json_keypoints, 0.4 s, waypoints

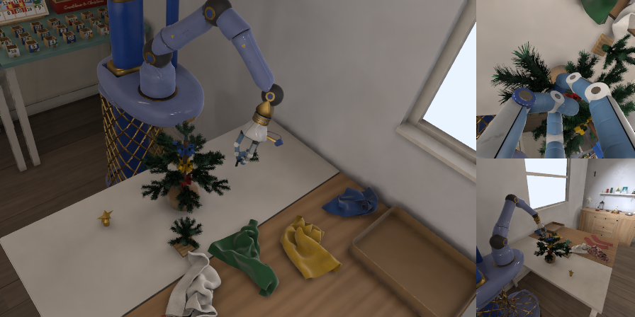R 561 19 215, 4 -41 -91, -10 -91 40, 11, tips 0 20 120, 10 3 148, -9 4 148. Base. Camera 1257 -789 1211, -48 55 -68, 66 74 13
{"arm": {"points": [555.8, 68.0, 324.1, 562.5, 33.3, 208.4, 559.6, 5.2, 220.8], "thumb": [0.0, 19.6, 120.3], "index": [9.9, 3.4, 148.2], "middle": [-9.5, 3.6, 148.0]}, "base": [0.0, 0.0, 0.000]}

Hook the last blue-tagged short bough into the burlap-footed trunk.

{"arm": {"points": [490.8, -28.2, 448.3, 485.8, -50.6, 329.7, 478.3, -75.6, 337.9], "index": [-7.1, 0.9, 139.7], "middle": [8.1, 0.9, 139.0]}}
